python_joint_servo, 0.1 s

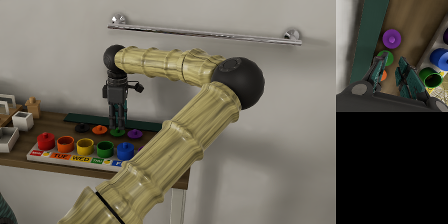R joints 124 38 59 102 -65 -77 -41, 742 -157 65, -1 0 -100, -100 -8 1, 30. Torso joints 418. Camera -300 -463 714, 87 11 -49, 16 -99 5
arm.servo_j([2.163, 0.661, 1.023, 1.775, -1.139, -1.349, -0.721])
arm.gripper.move(0.030)
torso.move(0.418)

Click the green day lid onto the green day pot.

arm.servo_j([2.138, 0.634, 1.022, 1.737, -1.150, -1.328, -0.729])
